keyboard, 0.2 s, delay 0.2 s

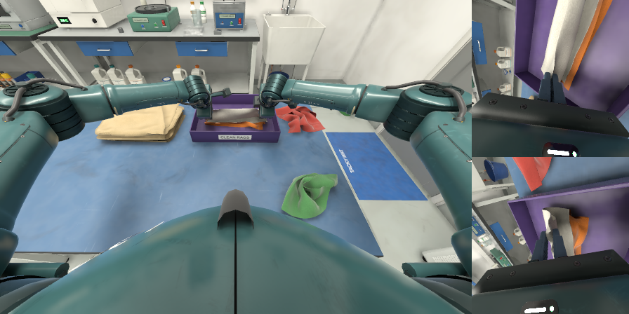R 106 390 562, -3 77 64, 2 64 -77, 12. L -107 390 560, 4 76 64, 1 64 -76, 3. Base. Head 0 52. Camera 469, 0 78 62, 100 0 0

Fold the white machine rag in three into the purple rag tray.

R> f7 s5 k1 x6 L> f8 s6 k1
